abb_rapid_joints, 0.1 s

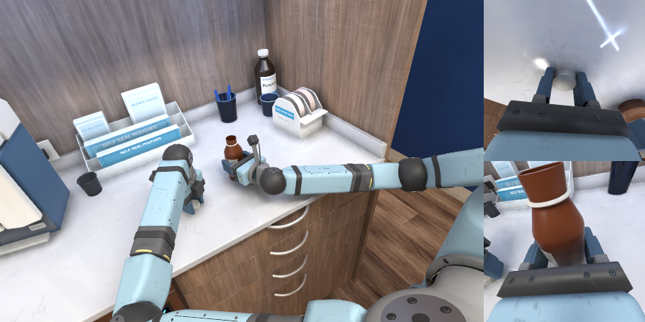R joints 51 -8 -67 72 -34 -56 -105, 710 186 978, 97 22 -9, 22 -98 0, 57. L joints 57 44 -54 87 66 -100 67, 659 360 930, 0 0 -100, 55 -84 0, 36. Torso joints 285. Camera 45 447 1533, 72 -31 -62, -48 -87 -12
T_ROB_R: MoveAbsJ [50.6,-7.6,-67.1,71.7,-33.7,-56.1,-105.0], vmax, fine, tool0;
T_ROB_R: g_MoveTo 57.4;
T_ROB_L: MoveAbsJ [57.2,43.7,-53.6,86.9,66.0,-100.4,67.0], vmax, fine, tool0;
T_ROB_L: g_MoveTo 36.3;
Set_torso [284.6];

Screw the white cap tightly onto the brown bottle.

T_ROB_R: MoveAbsJ [50.6,-7.6,-67.2,71.7,-33.8,-56.1,-104.9], vmax, fine, tool0;
T_ROB_R: g_MoveTo 47.4;
T_ROB_L: MoveAbsJ [57.2,43.6,-53.6,86.8,66.0,-100.2,66.9], vmax, fine, tool0;
T_ROB_L: g_MoveTo 0.5;
